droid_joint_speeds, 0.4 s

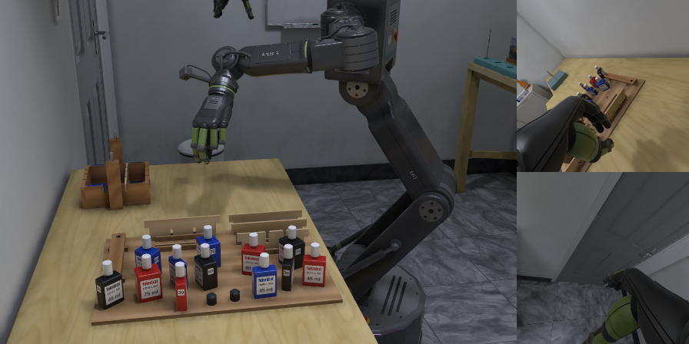R joints 116 10 -80 100 -100 100 -92, 424 52 386, 0 0 -100, 100 0 0, 96, tips 15 -12 123, 21 106 124, 4 106 125, -13 107 122, -28 104 102. L joints 89 115 -97 109 46 -83 95, 222 683 153, 1 7 -100, 8 -99 -7, 16, tips 15 -32 125, 24 -62 125, 7 -63 126, -10 -40 66, -21 -39 60. Torso joints 427. Base. Camera -342 1798 611, 34 -86 -37, -93 -36 0

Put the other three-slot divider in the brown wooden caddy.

[0.00, 0.00, 0.00, 0.00, 0.00, 0.00, 0.00, 0.00, 0.000, 0.000, 0.000, 0.000, 0.000, 0.000, 0.000, 0.000, 0.000, 0.000, 0.000, 0.000, 0.000, 0.000, 0.000, -0.02, 0.27, -0.04, -0.37, 0.06, 0.18, -0.12, 0.84, 0.000, 0.000, 0.000, 0.000, 0.000, 0.000, 0.000, 0.000, 0.000, 0.000, 0.000, 0.000, 0.000, 0.000, 0.000, -0.001, 0.000, 0.000, 0.000]
